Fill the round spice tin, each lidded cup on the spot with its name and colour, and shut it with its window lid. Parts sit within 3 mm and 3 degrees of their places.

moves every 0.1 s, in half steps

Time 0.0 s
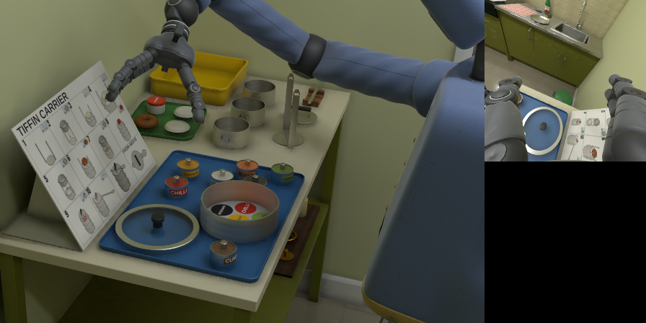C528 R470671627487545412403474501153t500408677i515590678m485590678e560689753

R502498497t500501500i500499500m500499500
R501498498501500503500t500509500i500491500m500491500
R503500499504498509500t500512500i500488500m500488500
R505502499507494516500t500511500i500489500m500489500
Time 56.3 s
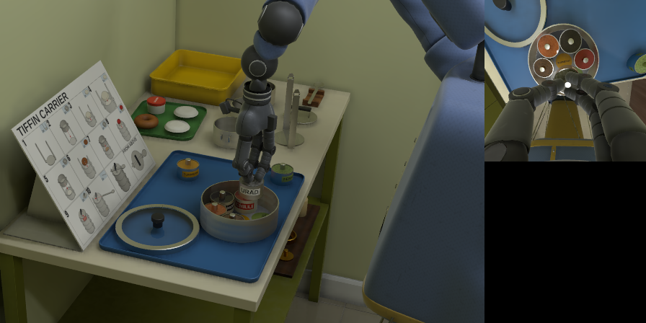C528 R523719641500600500551500586000t500488676i515509678m485509678e570586728

R518504455500494500500
R511502469
R507500483
R504498493498500499500
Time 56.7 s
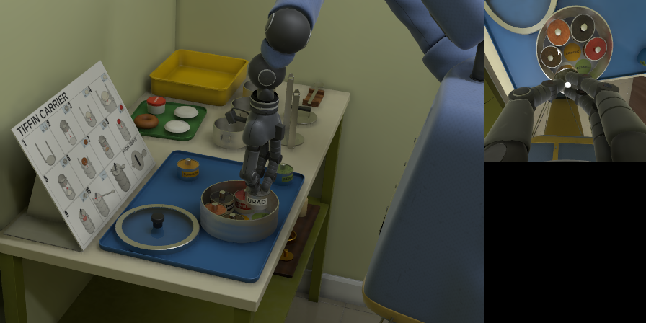C528 R526720634500600501548500588000t500488676i515509678m485509678e565586723

hold
hold
R501508498
R502520497e490510501
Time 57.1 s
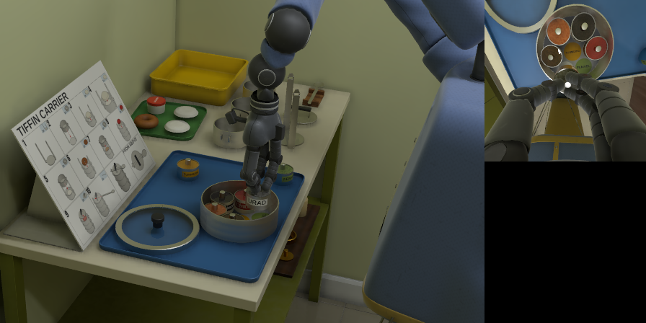C528 R526721634500600500548500588000t500488676i515509678m485509678e565587724

R502528497
R501530498
R499532497
R501532494
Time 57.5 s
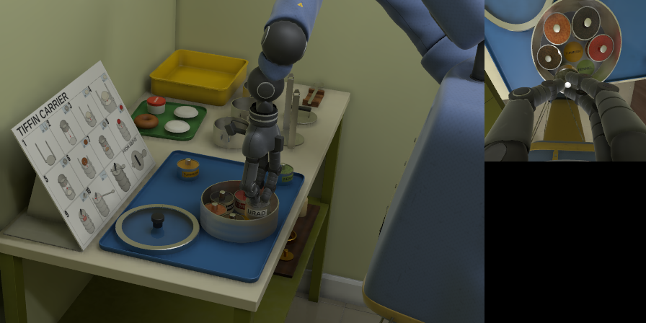C528 R526728634500600500548500588000t500488676i515509678m485509678e561591723

R502532492
R502532492
R500526493
R500520496e489512496
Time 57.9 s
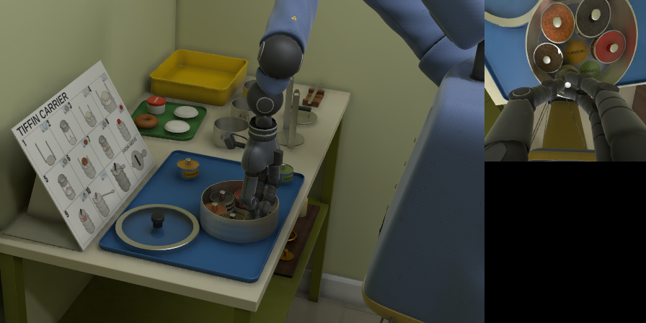C528 R526735633500600500548500587000t500488676i515509678m485509678e556596723

R502514497
R502508497
hold
hold
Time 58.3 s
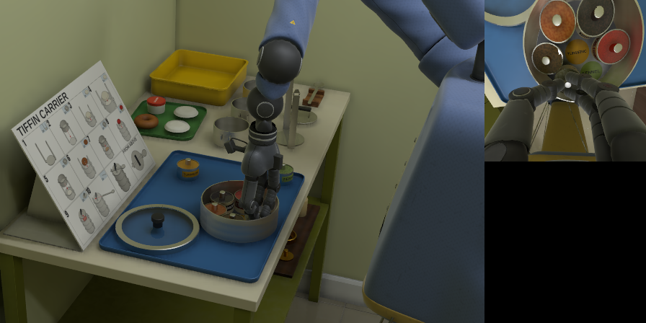C528 R526737632500600500548500587000t500488676i515509678m485509678e555597722

Rt500502500i500498500m500499500
Rt500499500i500502500m500503500
Rt500495500i500506500m500506500
Rt500494500i500507500m500508500
Rt500493502i500508501m500508501
Rt500494502i500507501m500507501
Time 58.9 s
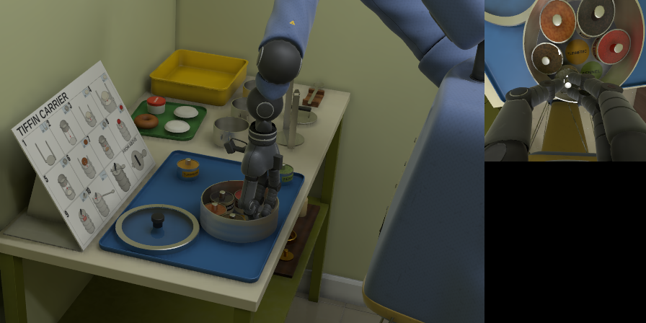C528 R526737632500600500548500587007t500485675i515514677m485515677e555597722

R501496498t500494502i500506501m500506501
R501484498t500494502i500505501
R502468501i500501501m500501501
R503452506t500501500i500498500m500498500
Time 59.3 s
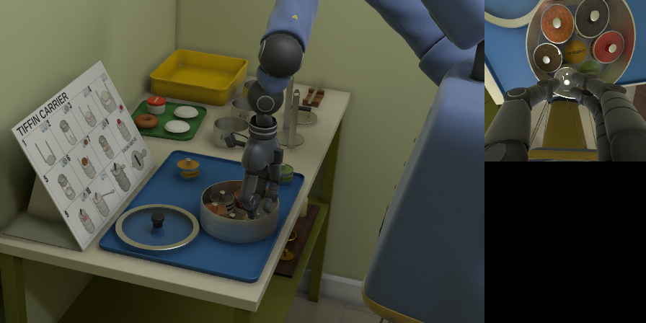C528 R526733633500600500548500588018t500479677i515519678m485519678e557595723

R509454524500496500500
R517474550500492500500e557488545
R522492573500490500500t500502500e565500559
R524498586501486498500m500499500e570510569
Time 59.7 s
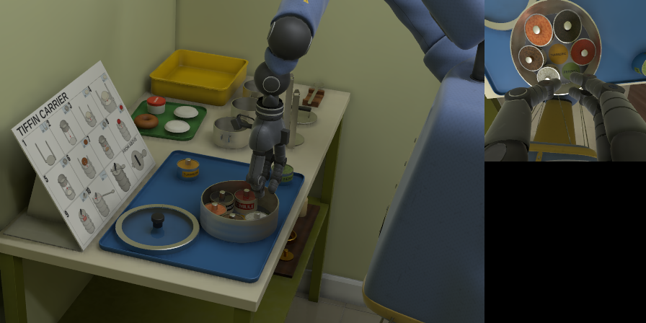C528 R530728646500600500543501590013t500482677i515517678m485517678e569591732

R525500591501484498500e577514571
R527502592500482500500e583516568
R528502591502480501500
R528500591503480499500
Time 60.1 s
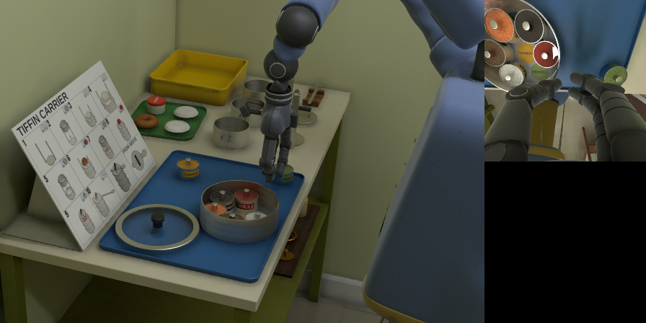C528 R536729668500600499529501596012t500482677i515517678m485517678e588595748

R526500590503482499500e586520555
R524500589503484499500e587520554
R523500579503486499500e576522545
R520500565503490499500e565518536
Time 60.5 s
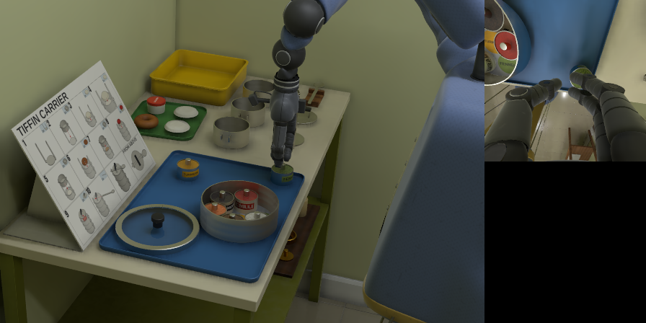C528 R541729687500600499517501599012t500482677i515517678m485517678e607599759

R514500548e547514523
R509498528502498501500e531510514
R504498514e518506508
R502498504
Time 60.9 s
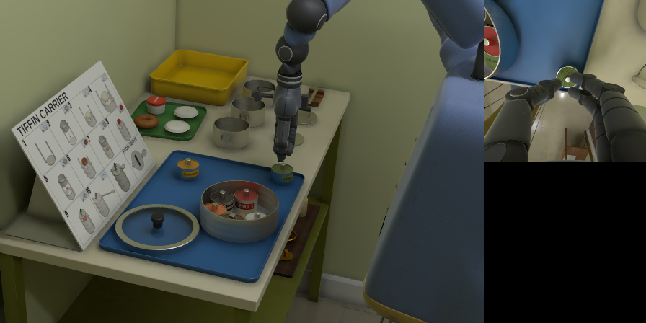C528 R542729693499600500516500599012t500482677i515517678m485517678e614601762

R501498498501500498500
hold
hold
R504508498
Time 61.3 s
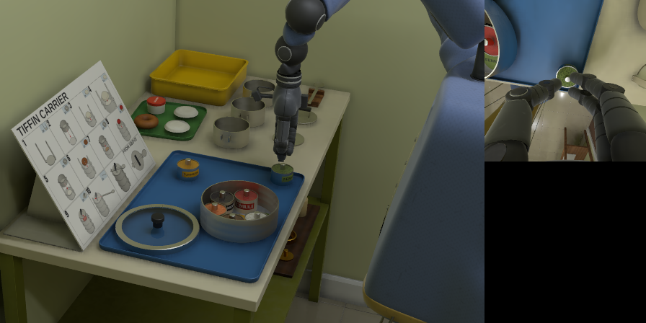C528 R542730693500600500515500599012t500482677i515517678m485517678e614601762

R506520497
R505528499
R504532498
R502526497
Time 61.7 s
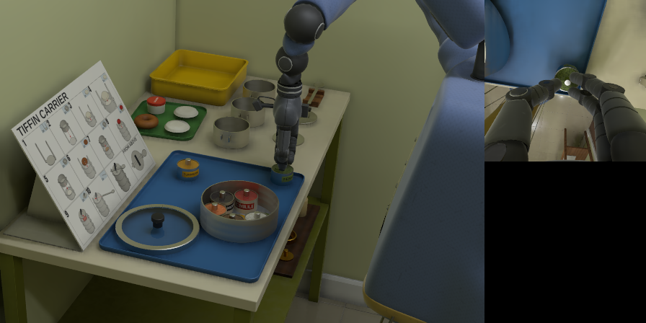C528 R544737693500600500516500599012t500482677i515517678m485517678e612605764

R499514497
R499504497
hold
Rt500499500
hold
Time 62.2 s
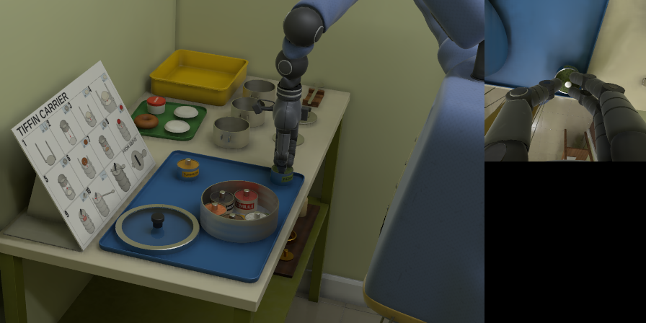C528 R543738693500600500515500599012t500483677i515517678m485517678e611606764

Rt500504500i500496500m500496500
Rt500505500i500495500m500495500
Rm500495500
Rt500505500i500495500m500495500
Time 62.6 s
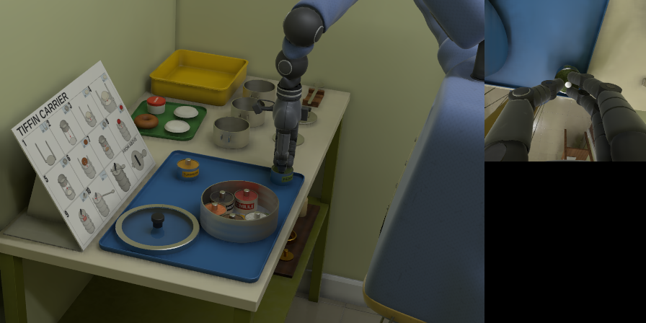C528 R543738693500600500515500599003t500487676i515513678m485512678e611606764

Rt500505500i500495500m500495500
Ri500495500m500495500
Rt500501499i500499499m500498499
Rt500502498i500498498m500498498
hold
